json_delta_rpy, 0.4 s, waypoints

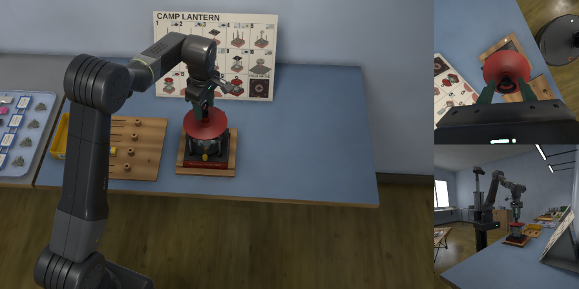R 646 -65 998, 0 0 -100, -99 17 0, 52. Camera -192 -496 2067, 55 26 -80, 39 -92 -3

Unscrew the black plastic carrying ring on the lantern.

{"arm": {"position": {"x": -0.1, "y": -0.2, "z": 0.2}, "rotation": {"roll": 0.0, "pitch": 0.0, "yaw": -50.4}}}
